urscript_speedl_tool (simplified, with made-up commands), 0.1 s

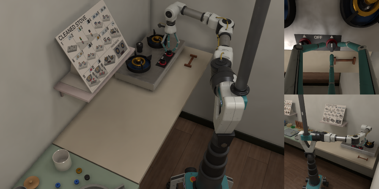R 191 1308 1780, 1 100 0, 83 -1 56, 44, tips 0 -28 199, 24 14 200, -25 15 200. Base. Camera 1434, 0 70 71, 100 0 0

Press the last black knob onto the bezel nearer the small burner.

speedl(in_tool([-0.007, 0.009, -0.090, 0.00, 0.00, 0.00]), a=5)
rq_move(162)
set_thumb([0.000, -0.060, 0.000])
set_index([0.050, 0.030, 0.000])
set_middle([-0.050, 0.030, 0.000])
set_base([0.000, 0.000, 0.00])
